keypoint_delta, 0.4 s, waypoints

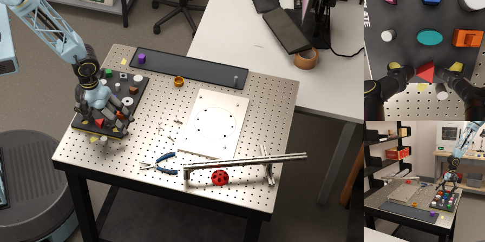R -275 1461 1236, 5 100 -1, 96 -5 -28, 34, tips 0 -29 176, 30 109 169, 0 29 179, -30 108 169. Base. Camera 2383, 1 76 64, 100 -1 0

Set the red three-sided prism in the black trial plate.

R500494500493501502507500498t500493500i500515489m500502500r500514489 B500500500
